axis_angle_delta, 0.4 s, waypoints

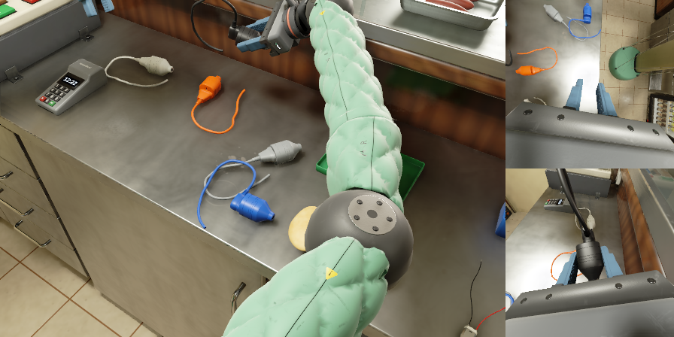R 1048 145 193, -4 86 -52, 93 22 29, 41. L 808 304 319, -16 -44 -89, -98 17 9, 25. Camera 321 -343 698, 58 38 -72, 55 -84 0

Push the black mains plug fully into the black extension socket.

right position: 3.5 -2.8 -9.2; rotation: -0.46 0.51 -0.73 28.1; gripper: 3.2
left position: 0.0 0.0 0.0
